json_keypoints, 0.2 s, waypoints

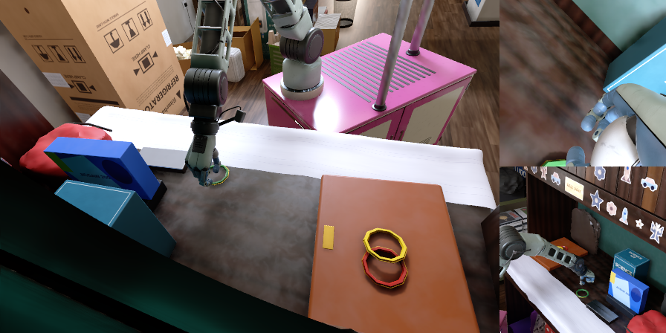R 798 376 43, 0 0 -100, 70 71 0, 12, tips 14 22 90, 15 57 91, 5 37 62, -8 34 55, -18 32 50. Camera 819 821 526, -18 -65 -74, -90 41 -15
{"arm": {"points": [797.2, 375.4, 163.2, 786.3, 364.5, 43.1, 808.7, 387.1, 43.3], "thumb": [14.4, 22.3, 90.5], "index": [14.7, 56.6, 91.3], "middle": [5.2, 36.8, 61.9], "ring": [-8.2, 34.0, 55.4], "little": [-17.6, 32.5, 49.8]}}

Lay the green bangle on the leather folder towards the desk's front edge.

{"arm": {"points": [805.7, 355.2, 145.8, 796.9, 345.7, 25.4, 819.4, 368.4, 26.2], "thumb": [14.4, 21.3, 90.5], "index": [15.4, 56.6, 92.2], "middle": [5.2, 37.0, 61.6], "ring": [-8.2, 34.0, 54.9], "little": [-17.6, 32.5, 49.6]}}
